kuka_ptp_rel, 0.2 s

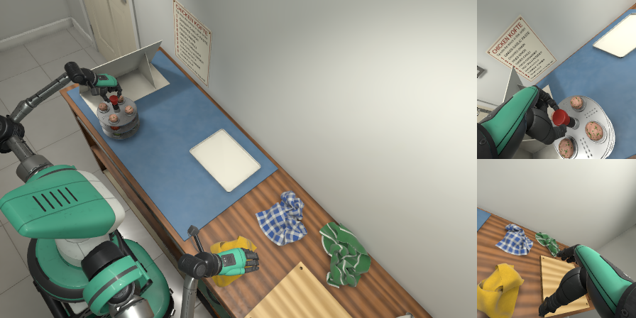R joints 106 99 -49 134 -102 97 -127, 378 -387 304, 21 -11 -97, 88 -41 24, 96, tips 15 -12 123, 21 106 124, 4 106 125, -13 107 122, -28 104 102. L joints 80 102 -47 105 96 -75 7, 440 488 227, 1 0 -100, -100 0 -1, 19, tips 15 -23 124, 16 -69 126, 6 -45 63, -10 -43 56, -22 -42 51. Torso joints 206. Base. Camera 116 -484 1354, 42 31 -85, 74 -66 13

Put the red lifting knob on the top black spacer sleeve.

L: GRIP(19.6)
L: SET_thumb({thumb_x 0.0, thumb_y 1.3, thumb_z 0.2})
L: SET_index({index_x 0.0, index_y -2.3, index_z 0.3})
